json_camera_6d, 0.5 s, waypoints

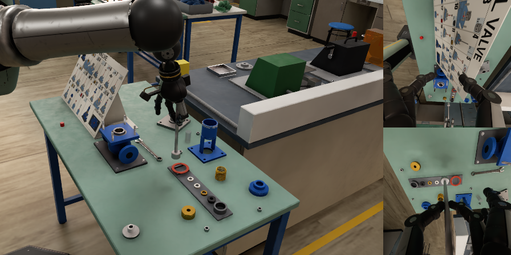R -44 -25 1077, 10 79 61, -56 -47 69, 3, tips 0 -12 144, 23 77 145, 0 9 146, -23 78 145. L -394 -304 1413, 8 95 31, 83 -23 51, 47, tips 0 33 145, 23 -103 129, 0 -32 147, -23 -103 129. Base. Camera 778, 7 -86 -50
{"right": {"position": [-0.044, -0.025, 1.077], "rotation": [-0.825, 0.406, -0.394, -0.557, -0.465, 0.688], "gripper": 0.003, "thumb": [0.000, -0.012, 0.144], "index": [0.023, 0.077, 0.145], "middle": [0.000, 0.009, 0.146], "ring": [-0.023, 0.078, 0.145]}, "left": {"position": [-0.394, -0.304, 1.413], "rotation": [-0.558, -0.217, 0.801, 0.826, -0.234, 0.512], "gripper": 0.047, "thumb": [0.000, 0.033, 0.145], "index": [0.023, -0.103, 0.129], "middle": [0.000, -0.032, 0.147], "ring": [-0.023, -0.103, 0.129]}, "base": [0.000, 0.000, 0.000]}

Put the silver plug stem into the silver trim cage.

{"right": {"position": [-0.191, -0.120, 1.153], "rotation": [-0.829, 0.399, -0.393, -0.554, -0.483, 0.678], "gripper": 0.000, "thumb": [0.000, 0.005, 0.135], "index": [0.023, 0.078, 0.145], "middle": [0.000, -0.018, 0.131], "ring": [-0.023, 0.078, 0.145]}, "left": {"position": [-0.394, -0.304, 1.414], "rotation": [-0.558, -0.216, 0.801, 0.826, -0.235, 0.512], "gripper": 0.048, "thumb": [0.000, 0.033, 0.145], "index": [0.023, -0.102, 0.129], "middle": [0.000, -0.032, 0.146], "ring": [-0.023, -0.102, 0.129]}, "base": [0.000, 0.000, 0.000]}
